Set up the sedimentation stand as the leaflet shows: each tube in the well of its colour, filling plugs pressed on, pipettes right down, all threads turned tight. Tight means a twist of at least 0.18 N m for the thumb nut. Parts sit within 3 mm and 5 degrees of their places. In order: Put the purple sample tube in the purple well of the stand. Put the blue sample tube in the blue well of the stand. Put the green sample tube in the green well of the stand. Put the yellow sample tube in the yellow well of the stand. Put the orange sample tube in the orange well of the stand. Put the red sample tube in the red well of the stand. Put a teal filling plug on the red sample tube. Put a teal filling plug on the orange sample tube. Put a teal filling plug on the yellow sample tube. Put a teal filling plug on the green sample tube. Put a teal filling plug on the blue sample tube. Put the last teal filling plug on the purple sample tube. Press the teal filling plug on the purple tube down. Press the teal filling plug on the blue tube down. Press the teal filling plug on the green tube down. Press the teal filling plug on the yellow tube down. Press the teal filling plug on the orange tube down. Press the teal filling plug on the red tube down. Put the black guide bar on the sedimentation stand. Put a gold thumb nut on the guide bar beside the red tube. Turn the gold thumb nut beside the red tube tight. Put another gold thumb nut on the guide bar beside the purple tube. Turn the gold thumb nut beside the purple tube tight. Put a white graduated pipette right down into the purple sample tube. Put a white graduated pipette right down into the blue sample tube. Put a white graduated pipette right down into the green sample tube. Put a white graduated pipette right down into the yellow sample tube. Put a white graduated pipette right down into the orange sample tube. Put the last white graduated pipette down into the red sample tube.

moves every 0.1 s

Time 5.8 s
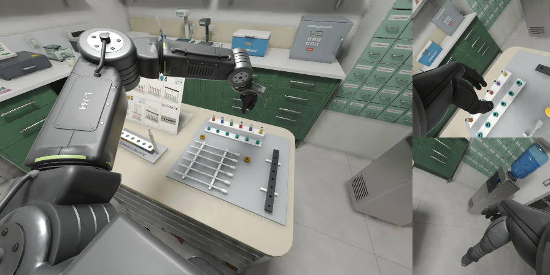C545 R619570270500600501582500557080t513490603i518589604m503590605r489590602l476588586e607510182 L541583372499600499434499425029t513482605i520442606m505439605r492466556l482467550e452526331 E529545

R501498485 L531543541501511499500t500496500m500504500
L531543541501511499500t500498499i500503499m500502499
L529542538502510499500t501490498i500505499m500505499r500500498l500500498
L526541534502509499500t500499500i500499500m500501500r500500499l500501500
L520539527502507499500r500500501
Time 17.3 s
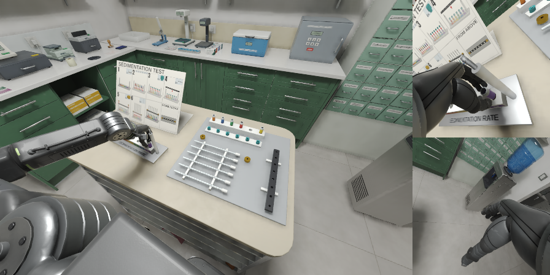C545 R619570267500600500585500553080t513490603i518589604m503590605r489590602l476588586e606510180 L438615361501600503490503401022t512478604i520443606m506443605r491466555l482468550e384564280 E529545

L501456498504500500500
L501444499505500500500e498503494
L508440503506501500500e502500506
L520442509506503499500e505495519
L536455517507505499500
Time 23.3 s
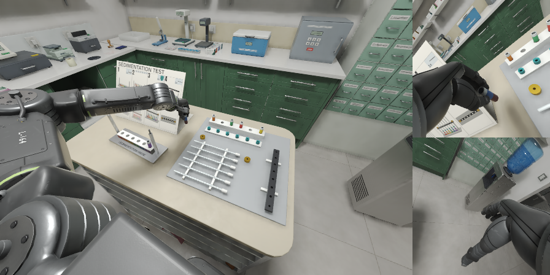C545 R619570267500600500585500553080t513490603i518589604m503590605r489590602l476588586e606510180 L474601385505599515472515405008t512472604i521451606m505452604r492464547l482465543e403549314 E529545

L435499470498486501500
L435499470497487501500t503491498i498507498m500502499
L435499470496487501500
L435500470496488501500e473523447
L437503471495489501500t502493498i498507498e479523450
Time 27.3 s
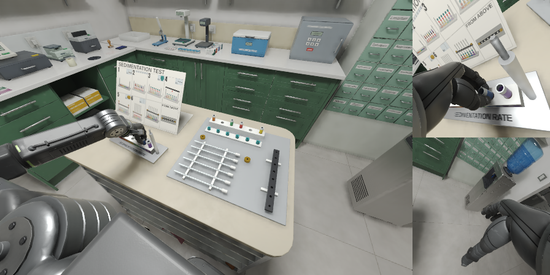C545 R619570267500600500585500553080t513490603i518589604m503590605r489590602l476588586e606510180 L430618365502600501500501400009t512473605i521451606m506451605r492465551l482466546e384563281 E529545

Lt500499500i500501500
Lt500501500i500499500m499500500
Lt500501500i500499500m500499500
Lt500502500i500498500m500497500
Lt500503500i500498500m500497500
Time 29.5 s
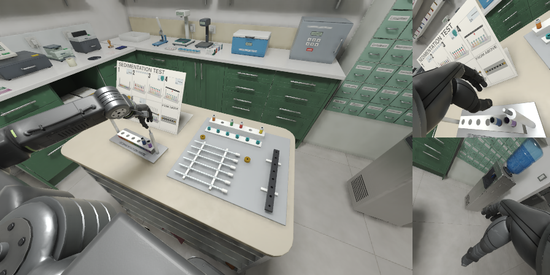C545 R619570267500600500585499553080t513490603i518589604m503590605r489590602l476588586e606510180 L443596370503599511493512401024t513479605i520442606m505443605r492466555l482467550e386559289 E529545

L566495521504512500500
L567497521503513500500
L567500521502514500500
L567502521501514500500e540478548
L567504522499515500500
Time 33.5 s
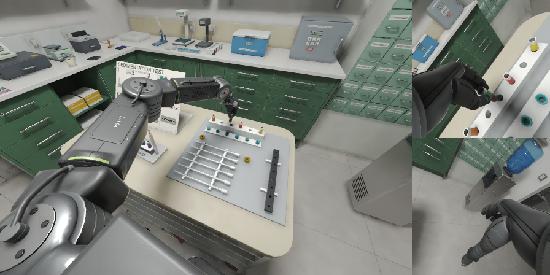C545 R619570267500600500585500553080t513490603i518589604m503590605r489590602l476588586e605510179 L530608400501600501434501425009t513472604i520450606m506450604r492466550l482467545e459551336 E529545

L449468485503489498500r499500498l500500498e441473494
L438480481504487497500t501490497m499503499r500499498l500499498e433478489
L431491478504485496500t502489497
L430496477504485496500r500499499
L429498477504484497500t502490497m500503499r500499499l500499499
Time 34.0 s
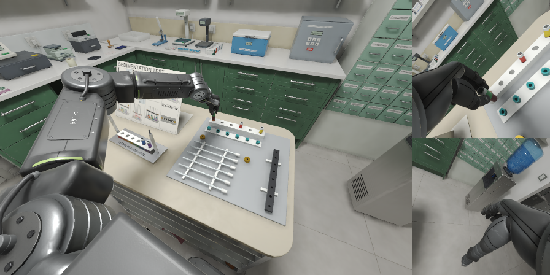C545 R619570267500600500585500553080t513490603i518589604m503590605r489590602l476588586e606510179 L506601393504600508449509414008t512471604i520450606m505450604r492465548l482466543e433543331 E529545

L429498477504484497500t502492497
L429498477503484498500t502493498m500502500
L429498478503484498500i499506498
L429499478502484499500l500500501
L429499478501484500500
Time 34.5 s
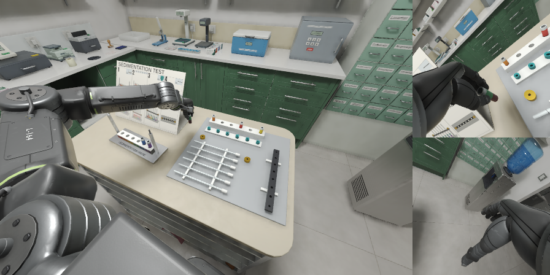C545 R619570267500600500585500553080t513490603i518589604m503590605r489590602l476588586e606510180 L478601385505599514470515406009t513472604i521450606m505450605r492464547l482465543e408548318 E529545

L430499478500485500500t502493498
L430499479499485501500t502494498m501501499
L429499479498486501500r500500501
L429499479497486501500l501501501
L429500479496487501500t501492498i498506498m500502499e473522451
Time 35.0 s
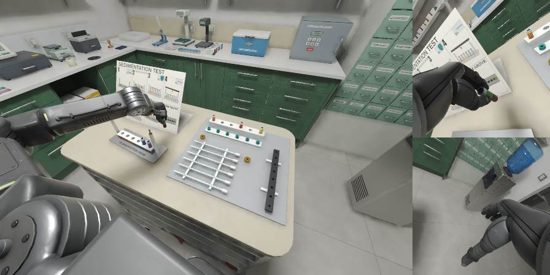C545 R619570267500600500585500553080t513490603i518589604m503590605r489590602l476588586e606510180 L451600378502599513489513402009t513472604i521451606m506450605r492464548l482465544e392555300 E529545

L429501479496487501500t502490497i498507498m499503499r499500500e477524451
L432503480495488501500t502489497r499500499l500499499
L436507481494489501500i498508497
L449515485493491500500t502490497
L463522489493493500500
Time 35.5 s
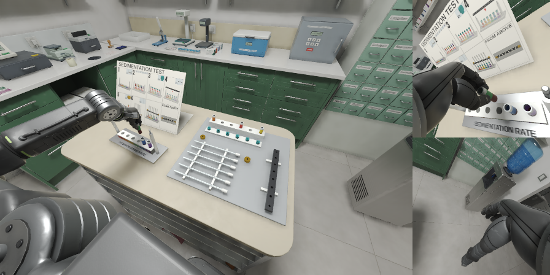C545 R619570267500600500585500553080t513490603i518589604m503590605r489590602l476588586e606510180 L426603371500600506503506400008t513471604i520450606m505451605r491464548l482465543e385563283 E529545

L479524493493496500500t502492497i499507497r500499499
L489521496
L496514498496499501500
Lt502489497i499507498
Li499508498
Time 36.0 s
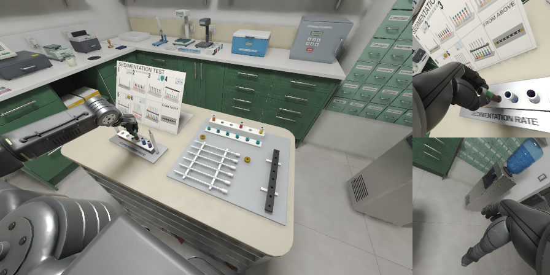C545 R619570267500600500585500553080t513490603i518589604m503590605r489590602l476588586e606510180 L422610369500600500506500400008t513471604i520450606m505451604r491464547l482465543e384563281 E529545

L500500499500500500500
Lt501493498i498507497m501501499
Lt501494498
Lt501495499i498506498r500501501
L500502498503500498500t502493498m500501500l500501501
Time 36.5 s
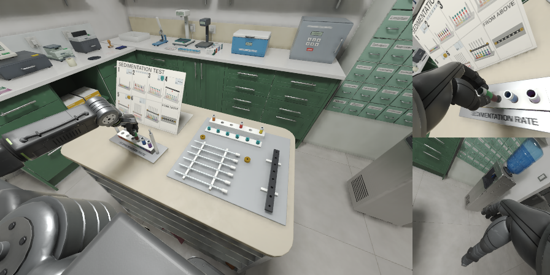C545 R619570267500600500585500553080t513490603i518589604m503590605r489590602l476588586e606510180 L422610370500600500506500400009t512473604i520451605m506451604r491464547l482465543e384562282 E529545

L500505497505500496500t502492498
L500508497505500496500
L500510498
L500512498e500504498
L500513499e500504499
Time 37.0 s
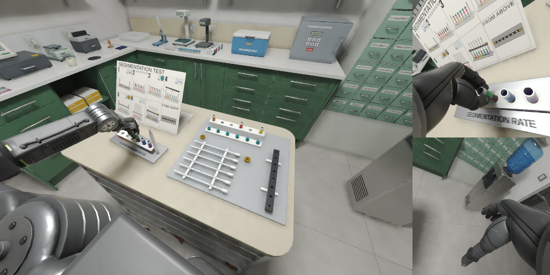C545 R619570267500600500585500553080t513490603i518589604m503590605r489590602l476588586e606510180 L422614369504600505506504400009t513472604i520450606m505450605r491465548l481466544e384564279 E529545

L500514499
L500513499
L500509499
hold
Lt501494498
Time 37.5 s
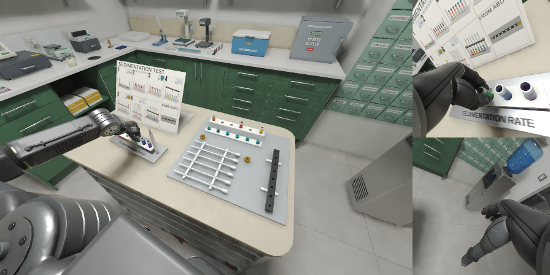C545 R619570267500600500585500553080t513490603i518589604m503590605r489590602l476588586e606510180 L422618369504600505506505400009t513472604i520450606m505450605r491465548l481466544e384564280 E529545

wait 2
Lt501497499i499503499m500501500
Lt500499500i500499500m500499500
Lt500501500
Lt500501500i500498500m500498500
Lt500502500i500498500m500497500
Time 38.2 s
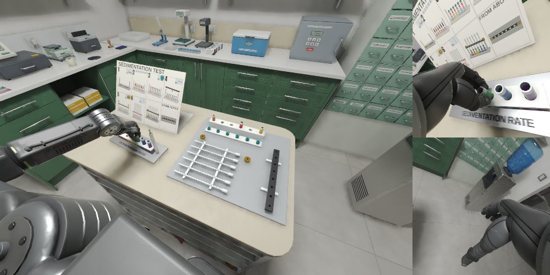C545 R619570267500600500585500553080t513490603i518589604m503590605r489590602l476588586e606510180 L422618369504600505506505400012t512474604i520449606m505449605r491465548l481466544e384564280 E529545

Lt500503500i500497500m500497500
Lt500505500i500494500m500495500r500501502l500501502
Lr500501504l501502503
Lt500502500i500497499r500501503l501502503
Ll501500503
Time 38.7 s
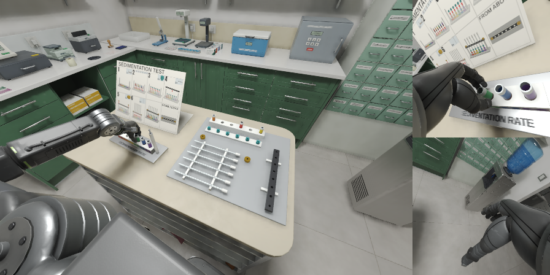C545 R619570267500600500585500553080t513490603i518589604m503590605r489590602l476588586e606510180 L422618369504600505506505400023t512478604i520443605m505443605r491466551l482468547e384564280 E529545

Lr500500502
Ll500500502
L500496499r500500502
L500490499501500500500r500500502l500500501
L501479498503500500500l500500501
L502468498504500500500
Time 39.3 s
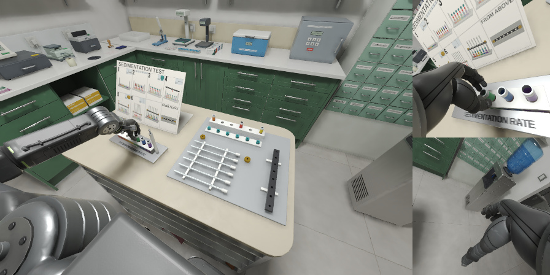C545 R619570267500600500585500553080t513490603i518589604m503590605r489590602l476588586e606510180 L423614369504600506506506400023t512478604i520442605m505443605r491466555l482467550e384564279 E529545

L510461499506502500500r500500501
L525458502507504501500e502499507
L542464505507507501500e505496519
L558476507506509501500e509491532
L567488508505510500500
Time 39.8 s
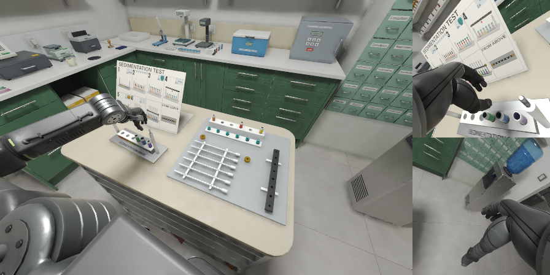C545 R619570267500600500585500553080t513490603i518589604m503590605r489590602l476588586e606510180 L436601372503599514499514401023t512478604i520442605m505443605r492466555l482467550e385563283 E529545

L572495509504511500500
L574498509503512500500
L574499508502513500500
L574500507501514500500
L574500507500516500500
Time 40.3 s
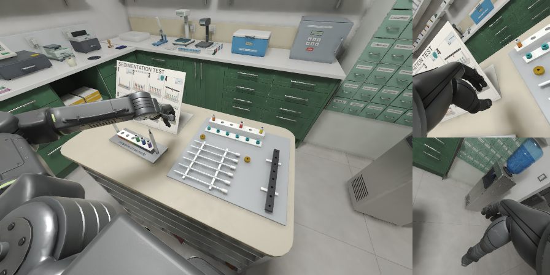C545 R619569267501600500585499553080t513490603i518589604m503590605r489590602l476588586e606510180 L465600375505598517482517403023t512478604i520442605m505443605r492466555l482467550e393554302 E529545

L574500507499516500500e543475549
L575500507498517500500
L575500507498517501500
L575500507497517501500
L575500507497516501500
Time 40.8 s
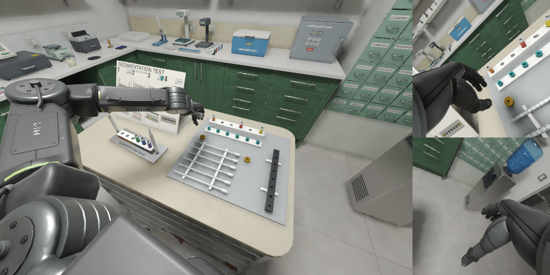C545 R619570267500600500585499553080t513490603i518589604m503590605r489590602l476588586e606510180 L495601379507599512460514409023t512478604i520442605m505443605r492466555l482467550e412545321 E529545

L575500507497516502500e563484533
L575500507497516502500e565485528
L575499507497517502500
L575499507498517502500
L575499508498517502500
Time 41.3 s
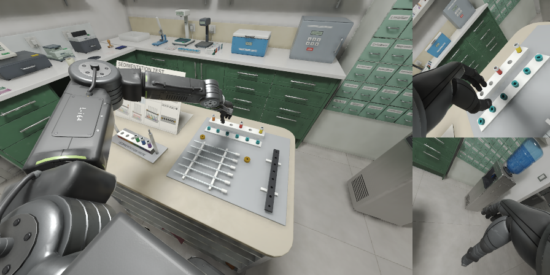C545 R619570267500600500585499553080t513490603i518589604m503590605r489590602l476588586e606510179 L525602381505600506440507420023t512478604i520442605m505443605r492466555l482467550e438540332 E529545

L575500508498516502500
L575500508498516502500
L575501508498516502500
L574503508498516502500
L567512506499515502500
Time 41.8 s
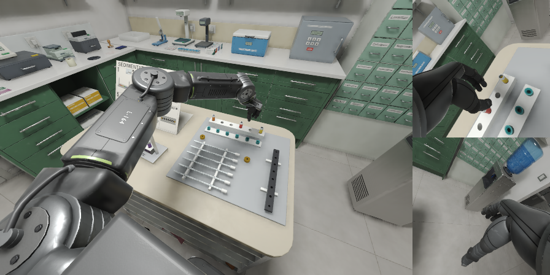C545 R619570267500600500585499553080t513490603i518589604m503590605r489590602l476588586e606510179 L555602385501600501424501435023t512478604i520442605m505443605r492466555l482467550e468545335 E529545

L554527504499512502500
L537538502500509501500
L519543501
L507538501
L500530501
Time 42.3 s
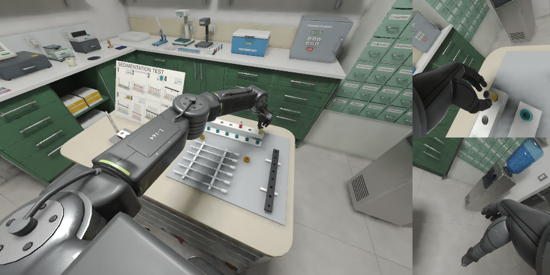C545 R619570267500600500585500553080t513490603i518589604m503590605r489590602l476588586e605510179 L567616386499600499418499443023t512478604i520442605m505443605r492466555l482467550e489559328 E529545

L498519501
L498510500
hold
hold
hold
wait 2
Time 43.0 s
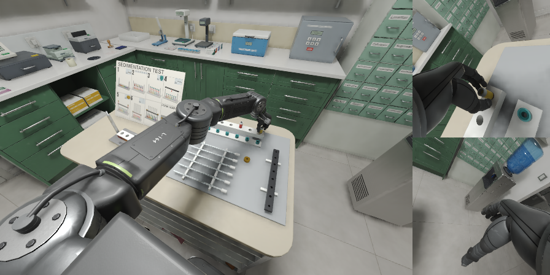C545 R619570267500600500585500553080t513490603i518589604m503590605r489590602l476588586e605510179 L567620386500600500418500443023t512478604i520442605m505443605r492466555l482467550e491562327 E529545

L497499499
L496499499
hold
hold
hold
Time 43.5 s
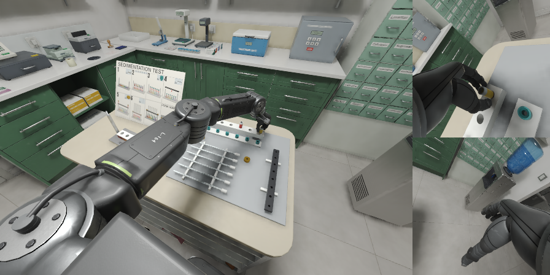C545 R619570267500600500585500553080t513490603i518589604m503590605r489590602l476588586e605510179 L567620386500600500418500443023t512478604i520442605m505443605r492466555l482467550e490562328 E529545

hold
Lt500495500i500504500m500504500
hold
Lm500504500
Lt500496500i500504500m500504500
Lm500504500
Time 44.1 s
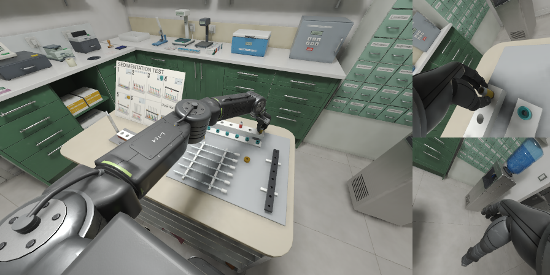C545 R619570267500600500585500553080t513490603i518589604m503590605r489590602l476588586e605510179 L567620386500600500418500443012t512473604i520447605m505449605r492466555l482467550e490562328 E529545

Li500504500
Lt501498499i499500500m500500499
Lt501493498i499502499m500501499r500500498l501499499
Lt502489496i499504498m500503498l501500498
Lt501490497i499505498r500500498l501500498
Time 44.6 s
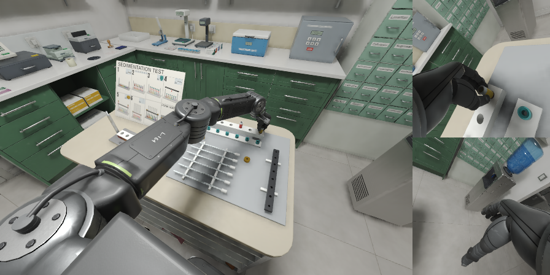C545 R619570267500600500585500553080t513490603i518589604m503590605r489590602l476588586e605510179 L567620386500600500418500443008t513470604i520447605m505451604r492466554l482467549e490562328 E529545

L498495499i499507498m500504499r500500498l501500498
L498488499t501494498i499506498m500502499r500500498l501500498e500491501
L497478499t501496499i499505499m500501500r500500498l500500498
L496467498t501495499r500500498l500500498
L488459498500498499500r500500498l500500498
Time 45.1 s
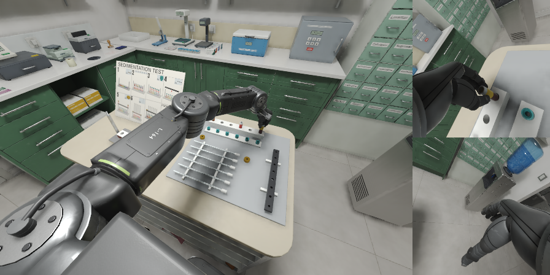C545 R619570267500600500585500553080t513490603i518589604m503590605r489590602l476588586e605510179 L566614386500600500418500443009t512471604i520448605m506451604r492466551l482467546e488558329 E529545

L473456497501494499500m499502500r500500498
L455462495501490498500t501493498i500506498m499503499r500500498l500499498e441460517
L439474494501487498500t501491497r500499498e430462514
L429486492501486497500t501490497i499507498e426467509
L425494491501485497500l500499499e426475503
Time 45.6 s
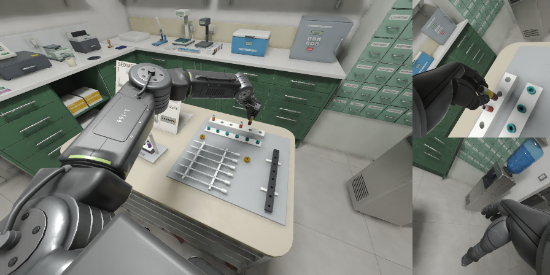C545 R619570267500600500585500553080t513490603i518589604m503590605r489590602l476588586e606510179 L548601385502600504427504432007t512469604i520448605m505453604r492465548l482466544e466543335 E529545

L424498491501484497500i498507498m500502499r500499499
L424499491501484498500i499508497
L425499492502484498500
L425499492502484498500
L425499492502484498500
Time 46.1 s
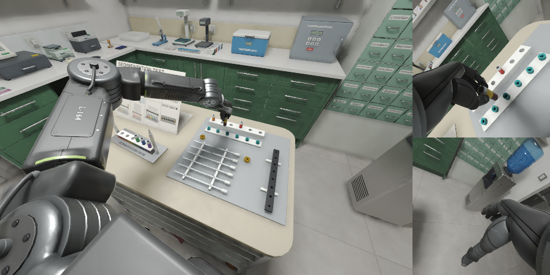C545 R619570267500600500585500553080t513490603i518589604m503590605r489590602l476588586e606510179 L518601382505600508444509418006t511469604i521448605m505453604r492465547l482465543e438539332 E529545

L425498492502484498500e437506477
L425499492502483499500e441508474
L425499492502483499500e443510470
L425499492502484499500t503491497i498508498r499499499
L425499492502484500500
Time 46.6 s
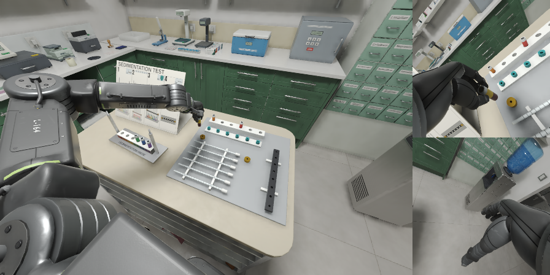C545 R619570267500600500585500553080t513490603i518589604m503590605r489590602l476588586e606510179 L489600380506599512464514408006t511469604i521448605m505453604r491464547l482465543e413543322 E529545

L425499493502484500500
L425500493501483500500
L425500493500484501500
L425500493499484501500
L425499493499485501500
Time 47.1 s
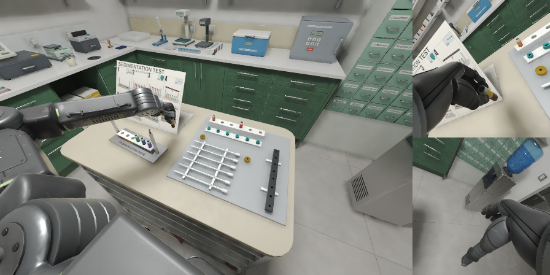C545 R619569267500600500585500553080t513490603i518589604m503590605r489590602l476588586e606510180 L460600377503599514484515402006t512469604i521448605m505453604r491464547l482465543e395553305 E529545

L425500493498486501500
L425500494497487501500
L424500494496487501500
L425501494496488501500
L428503493495488501500t504491497i498509497
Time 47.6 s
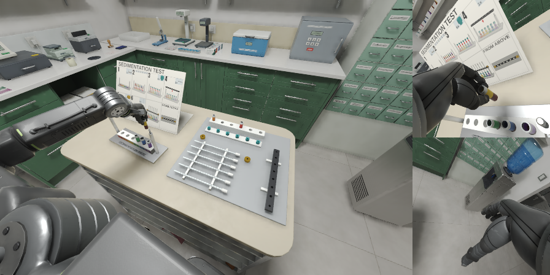C545 R619569267500600500585500553080t513490603i518589604m503590605r489590602l476588586e606510180 L430600375501599510502510401006t512469604i521448605m505453604r491464547l482465543e386561288 E529545

L437509494495490501500
L452518495494492500500
L468523497493495500500
L483523498494497500500
L492518499495498500500
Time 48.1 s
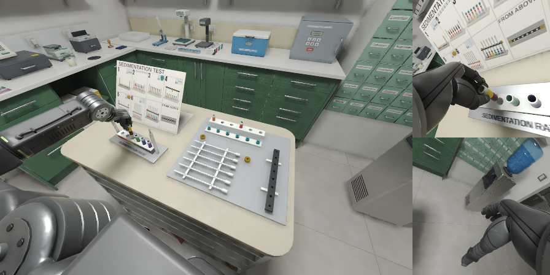C545 R619569267500600500585500553080t513490603i518589604m503590605r489590602l476588586e606510180 L415608374500600502510502401006t513470604i520448605m505453603r491464547l482465543e384563281 E529545

hold
L499505499
Le501504501
Lt502491497m501500500
hold
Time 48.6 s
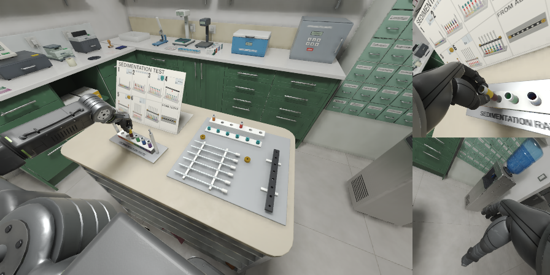C545 R619570267500600500585500553080t513490603i518589604m503590605r489590602l476588586e606510180 L414610374500600500511500401007t513470604i520448605m505453604r491464547l482465543e384563282 E529545

hold
hold
Lt502495499i498507498m500499501
hold
Lr500500501
